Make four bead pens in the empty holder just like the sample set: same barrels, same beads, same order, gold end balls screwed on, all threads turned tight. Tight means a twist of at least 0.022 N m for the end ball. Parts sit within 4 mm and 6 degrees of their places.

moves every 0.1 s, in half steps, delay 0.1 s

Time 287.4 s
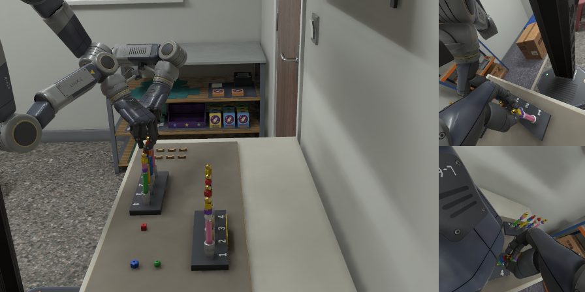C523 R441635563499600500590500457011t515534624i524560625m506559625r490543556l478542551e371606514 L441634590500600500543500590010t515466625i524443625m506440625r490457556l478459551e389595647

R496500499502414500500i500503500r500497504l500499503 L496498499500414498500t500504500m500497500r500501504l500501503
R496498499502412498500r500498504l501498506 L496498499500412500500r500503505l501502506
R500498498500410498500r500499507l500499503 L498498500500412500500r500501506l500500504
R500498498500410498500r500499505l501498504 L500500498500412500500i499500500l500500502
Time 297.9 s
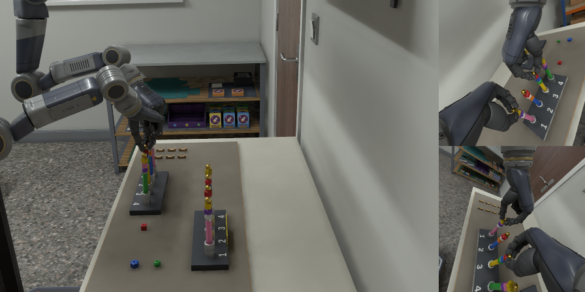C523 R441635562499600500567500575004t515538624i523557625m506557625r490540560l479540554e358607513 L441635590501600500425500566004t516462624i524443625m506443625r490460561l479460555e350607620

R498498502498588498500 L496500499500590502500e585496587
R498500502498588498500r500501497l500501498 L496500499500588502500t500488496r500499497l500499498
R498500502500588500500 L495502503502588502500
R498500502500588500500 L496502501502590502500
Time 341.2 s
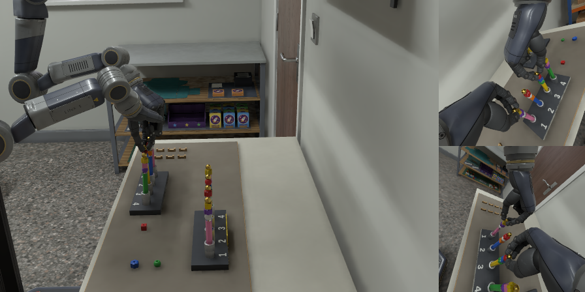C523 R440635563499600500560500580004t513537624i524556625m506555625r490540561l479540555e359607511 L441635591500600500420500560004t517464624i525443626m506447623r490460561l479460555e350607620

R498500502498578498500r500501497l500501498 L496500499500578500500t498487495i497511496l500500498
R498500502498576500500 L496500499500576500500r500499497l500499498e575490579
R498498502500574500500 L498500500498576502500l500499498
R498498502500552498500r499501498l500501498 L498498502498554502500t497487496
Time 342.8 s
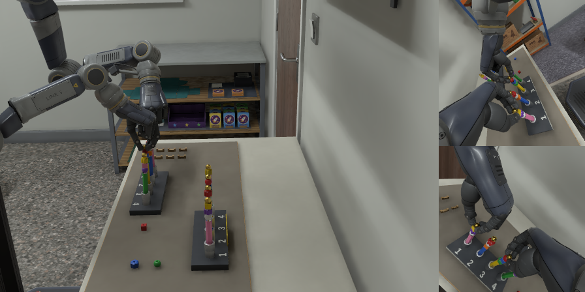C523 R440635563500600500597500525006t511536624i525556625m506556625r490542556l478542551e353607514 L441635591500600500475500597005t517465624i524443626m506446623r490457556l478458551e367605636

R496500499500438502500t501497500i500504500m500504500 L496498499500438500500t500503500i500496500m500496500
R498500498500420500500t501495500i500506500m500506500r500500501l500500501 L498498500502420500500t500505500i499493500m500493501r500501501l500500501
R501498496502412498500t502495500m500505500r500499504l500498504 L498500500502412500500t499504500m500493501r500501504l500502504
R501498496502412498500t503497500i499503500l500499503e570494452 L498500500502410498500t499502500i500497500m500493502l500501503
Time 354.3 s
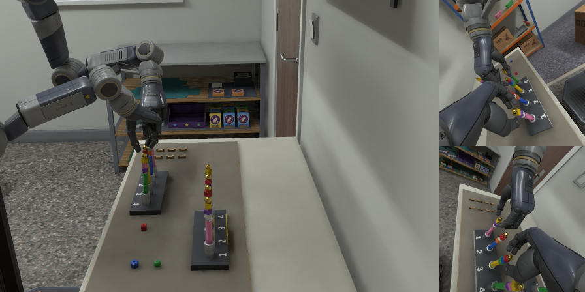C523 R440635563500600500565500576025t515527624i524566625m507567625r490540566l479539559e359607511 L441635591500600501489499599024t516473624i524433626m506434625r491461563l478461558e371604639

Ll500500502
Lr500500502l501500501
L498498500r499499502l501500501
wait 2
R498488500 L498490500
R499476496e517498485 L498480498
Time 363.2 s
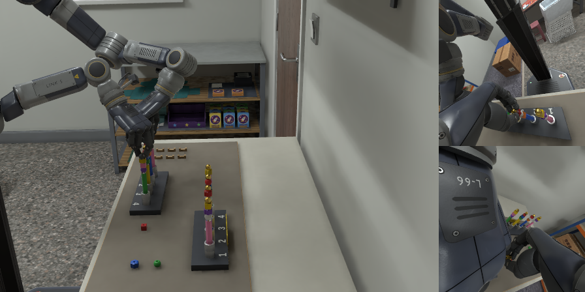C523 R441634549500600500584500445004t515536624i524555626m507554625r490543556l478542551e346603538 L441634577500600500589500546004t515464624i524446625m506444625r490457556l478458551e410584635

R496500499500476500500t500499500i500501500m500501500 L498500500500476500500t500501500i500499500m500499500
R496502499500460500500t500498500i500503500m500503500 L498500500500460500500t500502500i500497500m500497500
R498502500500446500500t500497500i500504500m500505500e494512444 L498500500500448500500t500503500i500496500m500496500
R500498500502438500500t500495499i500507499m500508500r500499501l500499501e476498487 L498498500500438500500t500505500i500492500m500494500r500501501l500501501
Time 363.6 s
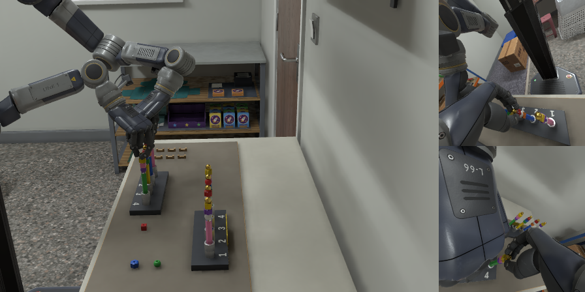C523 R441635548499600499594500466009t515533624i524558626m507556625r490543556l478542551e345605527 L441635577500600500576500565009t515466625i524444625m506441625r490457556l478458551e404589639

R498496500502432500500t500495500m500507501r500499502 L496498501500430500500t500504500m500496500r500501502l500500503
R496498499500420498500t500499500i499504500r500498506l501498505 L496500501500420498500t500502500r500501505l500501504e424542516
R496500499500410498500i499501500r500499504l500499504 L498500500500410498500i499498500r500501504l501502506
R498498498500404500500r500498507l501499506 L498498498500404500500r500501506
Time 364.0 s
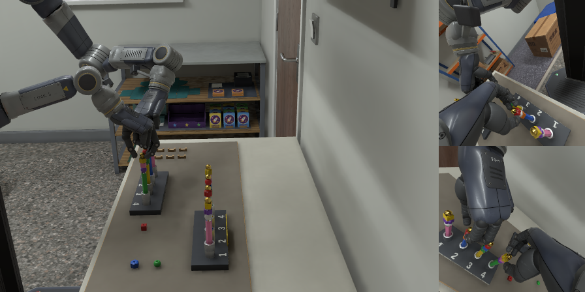C523 R440635549499600500598501522020t515529624i524564625m507563625r490542559l479540554e344605525 L441635577500600500528500596018t515470625i524437625m506437625r490458559l478459554e386598642

R501498496500398500500l500499504 L498498498500400500500r500501505l501501502
R498500498502396500500r500499505l501499503 L498500498500400500500r500501505l500500502
R496500497502398500500e595496406 L498500498500400500500r500500502
R496500497500398500500l500500501 L498498500502398500500r500500501
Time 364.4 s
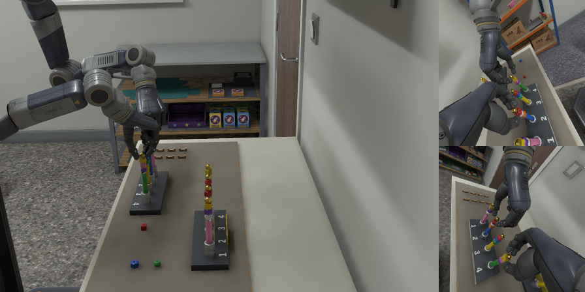C523 R441634549500600500555500583018t515530624i523563625m507563626r490540565l479539559e360607508 L441635577500600500454500589019t515470625i524436625m506437625r490460565l478460558e362606630

R497502495500400502500l500500501 L498498500502400500500l501500501
R496502497500406502500 L496500499502408498500r500500501
R496502497500414502500 L496502499502416498500
R496502499500418502500 L496502499502420500500l500501501
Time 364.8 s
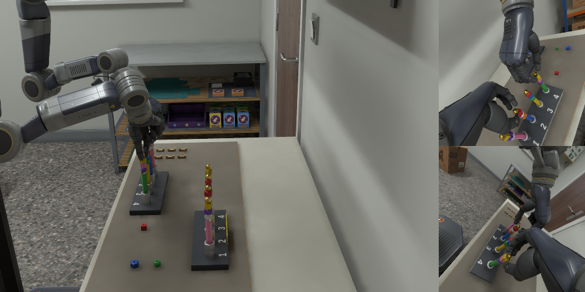C523 R441634548501600500485500599018t515530624i523563625m507563626r490540566l479539560e383599493 L441634576500600500406500535019t515470625i524436625m506437625r490460566l479460559e352607623

R498500500500418502500 L496502501502420500500
R498500500500422500500 L498502502500422500500
R498498500500452500500 L500500500500448500500
R498498500500484500500
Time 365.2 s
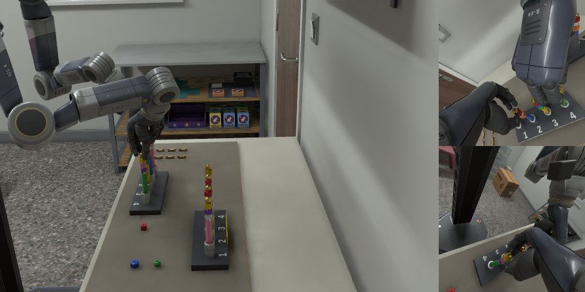C523 R441634548500600500433500574018t515530624i523563625m507563626r490540566l479539560e398591492 L441635577500600500402500478019t515470625i524436625m506437625r490460566l478461560e366606629

hold
hold
hold
L500500502500500500500
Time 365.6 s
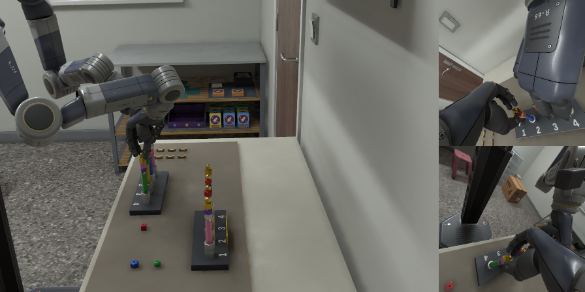C523 R440634548500600500431500572018t515530624i523563625m507563626r490540566l479539560e398591493 L440634576500600500403500475019t515470625i524436625m506437625r490460566l478461560e367606629

R500500502t500505500i500496500m500494500 Lt500494500i500505500m500504500
R499500504 L498498500
R499498504i500496500 L498498498t500494500i500505500m500504500
Rt500504500i500496500m500494499 Lt500494500i500505500m500504500
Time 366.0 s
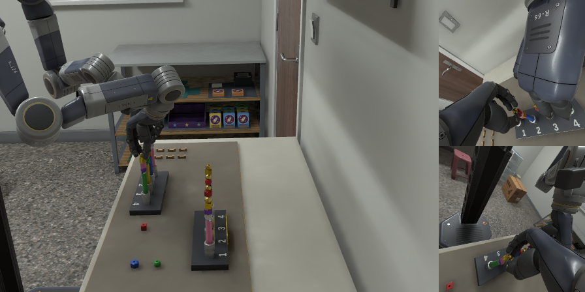C523 R441635549500600500431500572011t515534624i523560625m507559626r490540566l479539560e398591493 L441634576500600500403500475010t515466625i524441625m506440625r490460566l478461560e368606629

R498498500500506500500t500499500i500496500m500499499 L496500499500508500500t500496500i500505500m500504500
R496500497500520500500i500496500 L496500501500520500500t500500499i500500499m500502500
R496500497500540500500i500495500 L497500504500540500500t501493498i499502499m500501499r500500499l501500499
R496500499500562500500i500495500e440530493 L497500504500562500500t502487496i499504498m500503498r500500497l501500497
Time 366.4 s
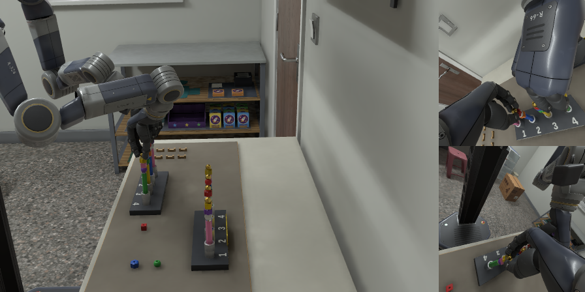C523 R441634549500600500439500579010t515532625i524556625m507558625r490540566l479539560e394593492 L441635576499600500401499486007t515465625i524442625m506443625r490460566l478461560e361607628

R496500499500578500500i500495500 L498498502500578500500t502483494i499507497m500505497
R496498499498584500500t500507498i500499499m499498499r500500499 L498498502500586498500t502486495i499508497r500500497
R498498502498588500500t501512497i499498498m499495498r500500497l500500498 L500498502498588498500i498509497m500507497r500500497l501499497
R500500502500590500500t501516495i498496497m499493497l501500497 L500498502498590498500
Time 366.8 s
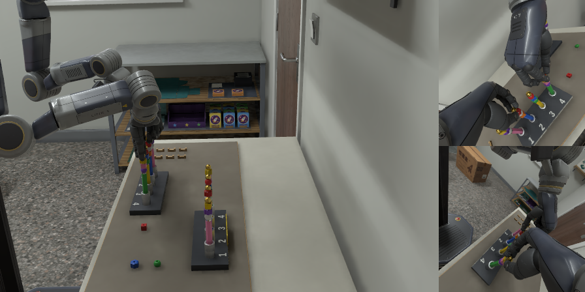C523 R440634548500600500494500600006t515534624i524552625m506558625r490540566l479539560e375602496 L440635576499600501410499544004t515461624i524442625m506442625r490460563l479461557e353607624

R500500502500590500500t501513496m500492497r500500497 L500500502500592498500r500500497
R500498502498590500500m500491496r500500497l501501497 L498500502500592500500r500500497l500500498
R498498502498592500500r500500497 L498500502500592502500
R498500502498592500500t500511496r500500497l500500498 L498498502500592502500r500499497l500500498
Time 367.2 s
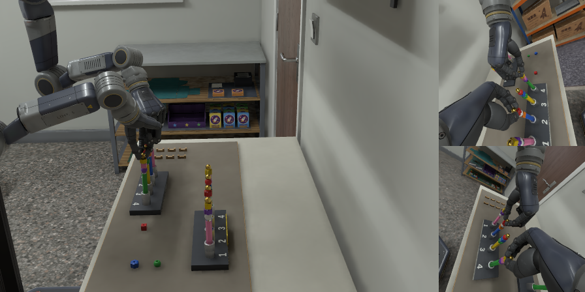C523 R441634548499600500560500580003t516537624i523551624m507558625r490540562l479539556e354607514 L441635576500600500459500591004t515462624i524443625m506443625r490460560l479460554e369605634

R498500502498590500500t499511496r500500497l500500498 L498498502500594500500
R496500501498590500500e447488557 L498500502500594500500
R496500499498590500500i500497499r500501497l500501498 L498500500500592500500r500499498l500499499
R498500502498588500500e489496524 L498500500500590500500
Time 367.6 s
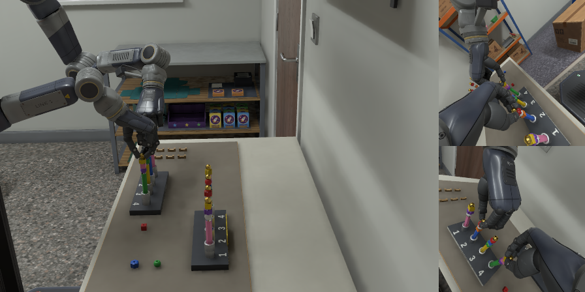C523 R441634548499600501598501522003t516537624i523551624m507558625r491540559l479540554e342605527 L441635577500600500528500596004t515462624i524443625m506443625r490459558l479460552e391596641

R498500502498586500500 L498500500500588500500
R496502499498588500500i499498499r499501499l500501499e515492552 L498498500500588500500r499498499l500499499
R496502497498584500500 L498498500502584500500
R498498502498554500500 L498498500500552500500
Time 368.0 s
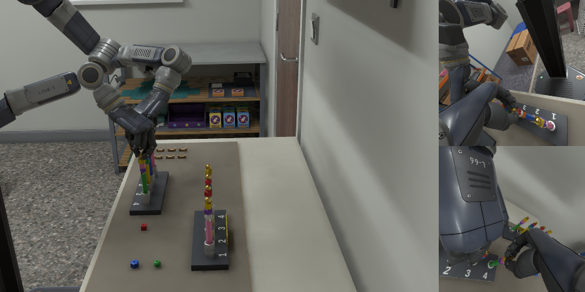C523 R441635548500600501590501456003t516537624i523551624m507558625r490541557l479541552e344602539 L441635577500600500582500557004t515462624i524443625m506443625r490458556l478459551e409585636

Rt498511497m499491496r500501499l500501499 L498498500500518500500
hold
R496500499500500500500
hold
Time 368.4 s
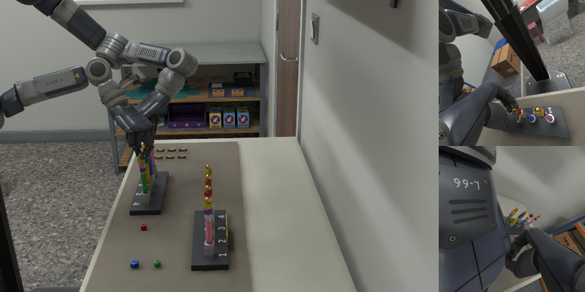C523 R441634548500600500582500443003t515536624i523551624m506558625r490542556l478542551e344601543 L441634577500600500590500543004t515462624i524443625m506443625r490457556l478458551e410584634

hold
Rt499511496i500499500r500501500
L496498499
hold
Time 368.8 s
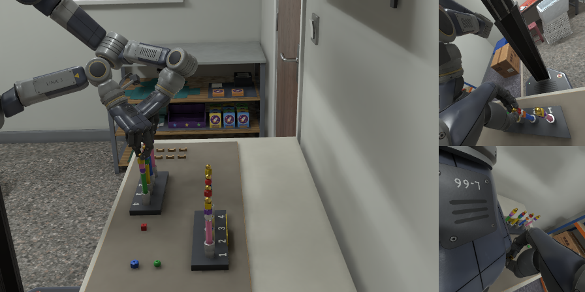C523 R441634548500600500582500442003t515537624i523551624m506558625r490543556l478542551e344601543 L441634577500600500590500544004t515462624i524443625m506443625r490457556l478458551e410584634

hold
hold
R498498500500496498500t498507498m500493497 L498498500500498500500t501491497i499505498m500503498
R498498500500490498500t500502500i500499500m500498500 L498498500500492500500t500498500i500501500m500501500
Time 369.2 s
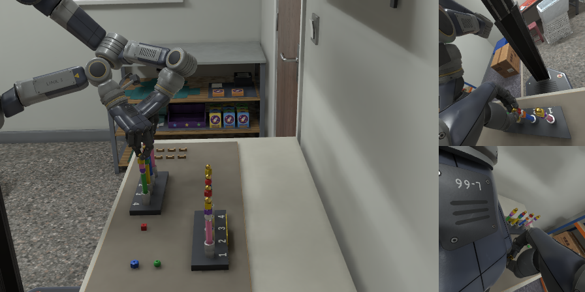C523 R441634548500600500582500443003t515537624i523551624m506558625r490543556l478542551e344601542 L441634577500600500590500544004t515462624i524443625m506443625r490457556l478458551e410584634

R498500500500476500500t500499500i500501500m500501500 L498498500500476500500t500501500i500499500m500499500
R496500497500460502500t500498500i500503500m500503500 L496500499500460500500t500502500i500498500m500498500
R496500499502440502500t500497499i500505500m500504499e497518428 L496500499500440500500t500503500i500496500m500497500
R498500500502422500500t500495499i500508500m500505499r500499501l500500501e491512439 L498498500500422500500t500506500i500495500m500495500r500501501l500500501
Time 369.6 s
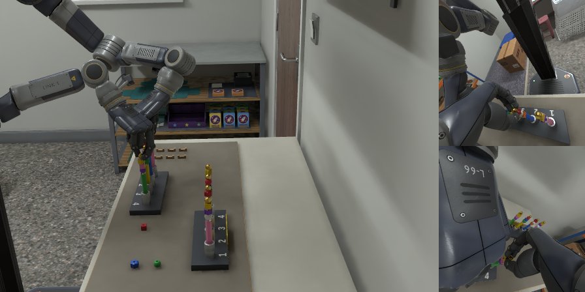C523 R441635549499600500593501464007t515535624i523553624m506560626r490543556l478542551e344604531 L440635577500600500577500563008t515464625i524441625m506441625r490457556l478458551e403589638

R498498500500414498500t500495500i500508501m500503500r500497503l501498503 L498498500500414500500m500495500r500502504l500501504
R498496498500412498500t500498501i501507501r500498506l501497504 L498498500500412498500i499498500m500498500r500501503l500501503
R498496498500412500500t500499501r500500505l500499503 L498500500500410498500r500501507l501502505
R498498500500410500500r500500503l500499502 L498500500500410500500l501500503e406540482
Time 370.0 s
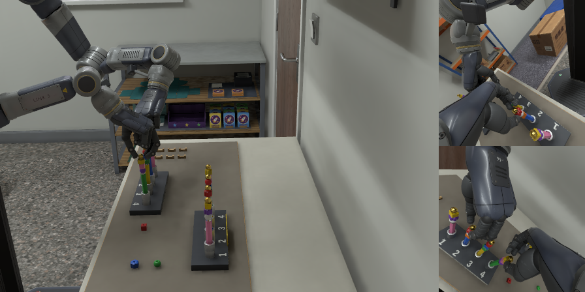C523 R441634548500600499596500528018t515530624i523562625m506564625r490540560l479540554e345606523 L440634577500600500522500598018t515469625i524436626m506437625r490459559l478459554e384600640

R498500500502410500500i500501500r500500502l500500502 L498498498500412500500r500500504l500500503
R498500498502410500500r500500502 L498498498500412500500r500500502l500500502
R496502497500410500500r500500502l500500502 L498500498500412500500r500500502
R496502497500410502500r500500502e592486409 L498500500500412498500
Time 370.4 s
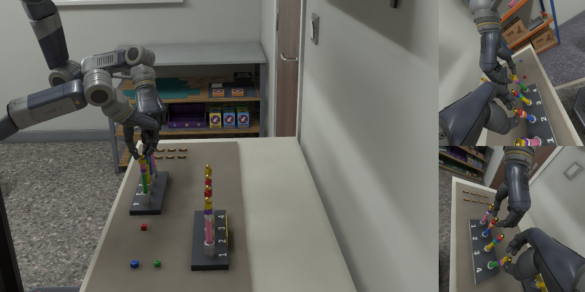C523 R441634549501600500556500583019t515530625i524563625m506564625r490541563l478540556e359607509 L441634577500600500455500589018t515470625i523436626m506437625r490459564l478460558e363606630

R496502499500410502500r500500502l500500502 L496500499502410498500l501500501
R496502497500410502500 L496500499502412500500r500501501
R496502499502414502500r500499501e601456440 L496500499502416500500
R496502499500418502500l501500501 L496500499502418500500l500501501
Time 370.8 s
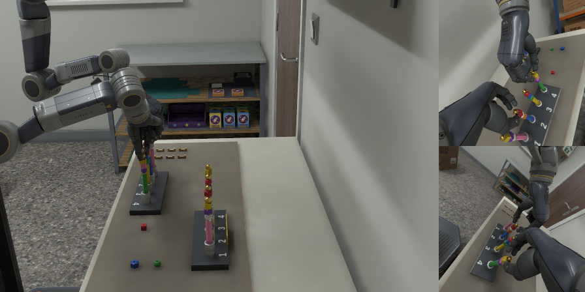C523 R441634549501600500491500600019t515530625i524563625m506564625r490541565l478540558e381600493 L440634576500600500409500541018t515470625i523436626m506437625r490460566l478460559e352607623

R496500497500418502500 L498502500502418500500
R498500500500418502500 L498502502500418500500
R498500500500438500500 L500500502500438498500l501500500
R498500500500472500500 L500498500500470498500
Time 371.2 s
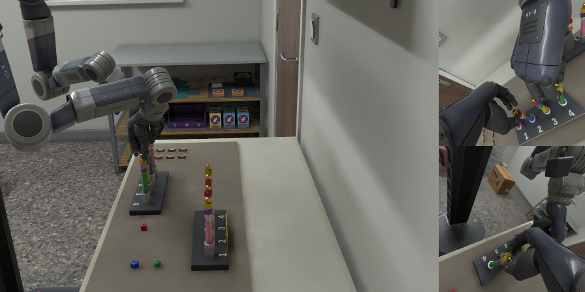C523 R441634548500600500436500576019t515530625i524563625m506564625r490540566l479540559e398590491 L440634576500600500402500482018t515470625i523436626m506437625r490460566l478461560e365607628

hold
R496498499500500500500
hold
hold
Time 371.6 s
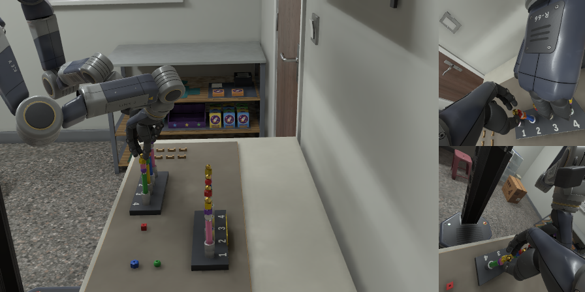C523 R441634548500600500430500572019t515530625i524563625m506564625r490540566l479540559e399590492 L440634576501600500403501474018t515470625i523436626m506437625r490460566l479461560e366606628

hold
L500500502
hold
L498500502
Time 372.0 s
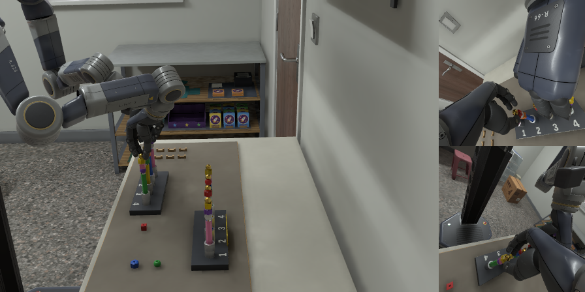C523 R441634548500600500430500572019t515530625i524563625m506564625r490540566l479540559e399590492 L441634576500600500403500475018t515470625i523436626m506437625r490460566l479461560e366606628

hold
hold
R498500498t500505500i500496500m500496500 L496500499t500495500i500505500m500503501
R497500493t500506500i500495500m500495500 L494498497t500494500m500504501
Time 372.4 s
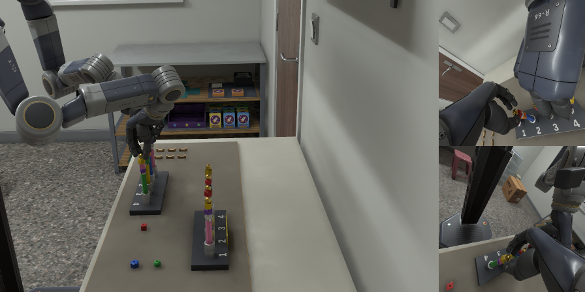C523 R441634548500600500431500572018t515531625i524563625m506563625r490540566l479540559e399590492 L441635576500600500403500475017t515469625i523437626m506438625r490460566l479461560e366606628

Ri500495500m500495500 Li500506500m500505500
R498498500500504500500t500506500i500495500m500495500 L496498499500504500500t500494500i500506500m500506500
R499498504500514500500t499505500i500495500m500495500 L500500502500514502500t500499500i500501500m500506500
R499498508500530500500t500500499i500496500m500497500 L501500504500530500500t500497499i500502499m500501499
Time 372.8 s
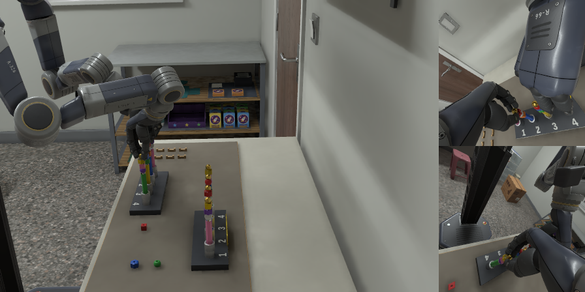C523 R441634548500600500434499575007t515536625i524557626m507558626r490540566l479540559e397591491 L440634576500600500402500479008t515465625i524442626m506443626r490460566l479461560e365606628

R499500506498554500500t500506497i499498498m500498498 L499500504500554500500t501491497i499504498m500502498r500500499l500500499
R497500504498574500500t502512495i499496498m499496497r500500498l500500498e429538497 L498500502500574500500t502485495i499507498m500503497r500500497l500500497
R496498501500582498500t502517494i498495497m499494496r500500497 L498498502500582498500t502484494i498508497m499505497l501500497
R498498500500586498500t502515495l501500497 L498498502500586498500i498509497r500500497
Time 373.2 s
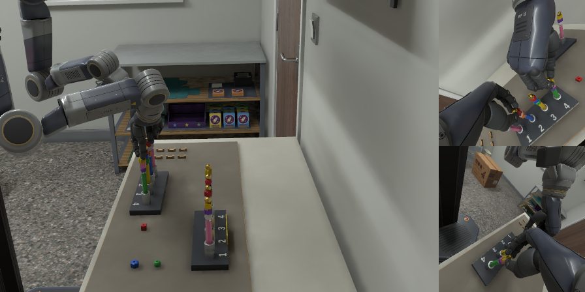C523 R441635548500600500479500598005t515537624i524557625m506557625r490540564l479540558e383599492 L440635576499600500404499530005t515462624i524442626m506444625r490460564l479461557e352607623

R500500500500588500500i498493498r500500497 L500498502500590500500m499506498r500500497l501499497
R500500502500590500500r500500497l501500498 L500500502498592500500t501487496i498510497
R497498504500592500500m500494498l500500498 L500500502498592500500r500500497
R497498504498592500500i499493497r500500497l500500498 L497500504500592500500t500487496r500499497l500500498
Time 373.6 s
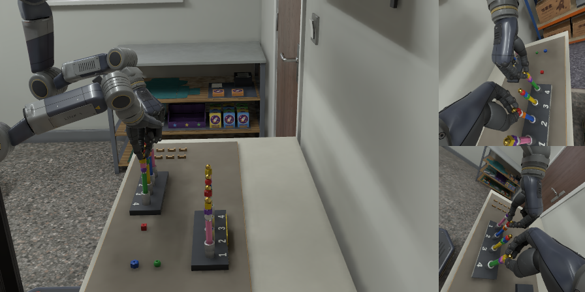C523 R441635548500600501547500588004t515538624i523557626m506557625r491540561l479540555e361607507 L441635576500600500445500584004t516462624i524442626m505445625r490460561l479460554e362607629

R498500502498590500500 L497500504500594500500
R498500500498590500500r500501497l500500498 L498500502500594500500
R496500499498590500500e440486568 L498500500500592500500t500486495m501504498r500499498l500499498
R496500501498590500500 L496500499502592502500
